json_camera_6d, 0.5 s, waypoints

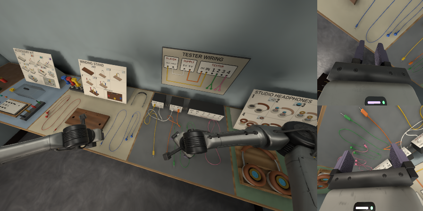R 110 203 537, -11 40 91, -63 -74 25, 94. L -322 169 563, -7 31 95, 97 -22 14, 30. Base. Head 0 54. Camera 736, 0 -58 -81
{"right": {"position": [0.110, 0.203, 0.537], "rotation": [-0.772, 0.540, -0.334, -0.625, -0.738, 0.252], "gripper": 0.094}, "left": {"position": [-0.322, 0.169, 0.563], "rotation": [-0.248, -0.927, 0.282, 0.966, -0.216, 0.141], "gripper": 0.030}, "base": [0.000, 0.000, 0.000], "head": [-0.001, 0.950]}

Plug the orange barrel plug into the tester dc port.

{"right": {"position": [0.076, 0.242, 0.533], "rotation": [-0.249, 0.881, -0.402, -0.961, -0.276, -0.010], "gripper": 0.094}, "left": {"position": [-0.322, 0.169, 0.563], "rotation": [-0.248, -0.927, 0.282, 0.966, -0.216, 0.140], "gripper": 0.030}, "base": [0.000, 0.000, 0.000], "head": [-0.001, 0.950]}
